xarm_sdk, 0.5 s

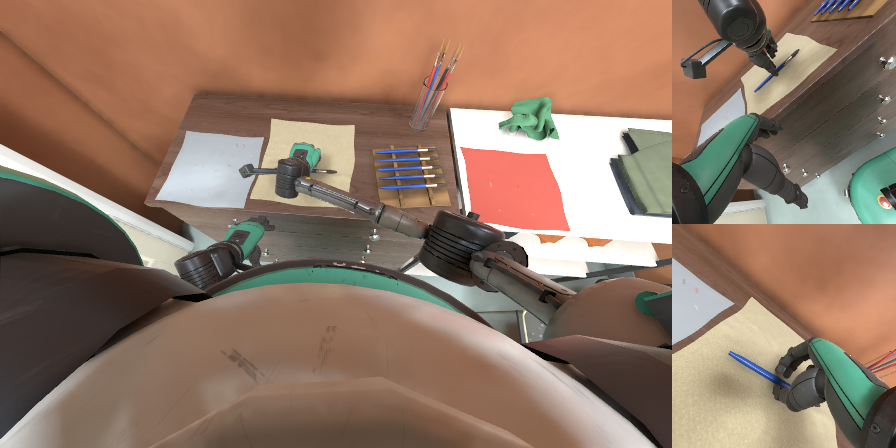R 457 166 170, 23 1 -97, 97 5 23, 16, tips 15 32 124, 24 63 126, 6 63 125, -10 41 65, -22 39 60. L 204 218 167, 0 0 -100, -100 0 0, 96, tips 15 12 123, 21 -106 124, 4 -106 125, -13 -107 122, -28 -104 102. Base. Head 9 66. Camera 71 9 720, 38 6 -92, 15 -99 0
right.set_servo_cartesian([457.3, 166.4, 170.2, 166.8, -0.1, 92.7])
right.set_gripper_position(146)
right.move_thumb(14.9, 31.8, 123.8)
right.move_index(24.0, 63.2, 125.5)
right.move_middle(6.4, 63.3, 125.4)
right.move_ring(-9.9, 41.0, 64.9)
right.move_little(-21.5, 38.8, 59.7)
left.set_servo_cartesian([204.0, 217.7, 167.3, 180.0, 0.0, -90.0])
left.set_gripper_position(850)
left.move_thumb(15.0, 12.0, 123.1)
left.move_index(21.1, -105.6, 124.2)
left.move_middle(4.0, -106.2, 125.3)
left.move_ring(-12.6, -106.9, 121.5)
left.move_little(-28.2, -104.4, 102.2)
base.move(0.0, 0.0, 0.0)
head.move(8.6, 65.8)

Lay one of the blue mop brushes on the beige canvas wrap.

right.set_servo_cartesian([457.1, 165.5, 184.1, 166.8, 0.0, 92.7])
right.set_gripper_position(188)
right.move_thumb(14.9, 27.3, 124.8)
right.move_index(24.1, 62.7, 125.6)
right.move_middle(6.4, 63.2, 125.3)
right.move_ring(-9.9, 40.0, 65.7)
right.move_little(-21.3, 38.9, 59.9)
left.set_servo_cartesian([204.1, 217.8, 167.3, 180.0, 0.0, -90.0])
head.move(8.5, 65.7)
